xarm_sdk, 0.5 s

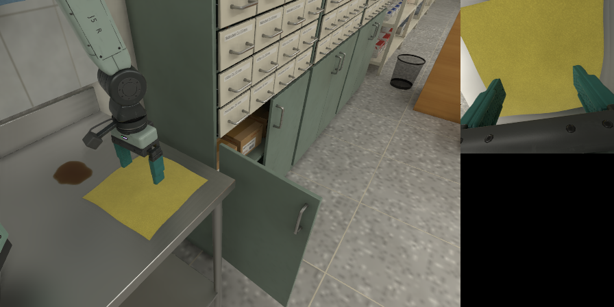R 254 -350 929, 0 0 -100, 66 75 0, 94. Camera -292 -459 1407, 76 -14 -63, -17 -99 2
arm.set_servo_cartesian([253.9, -350.4, 928.7, 179.9, 0.2, 138.6])
arm.set_gripper_position(850)

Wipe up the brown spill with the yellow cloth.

arm.set_servo_cartesian([254.4, -351.7, 884.0, 179.9, 0.2, 138.7])
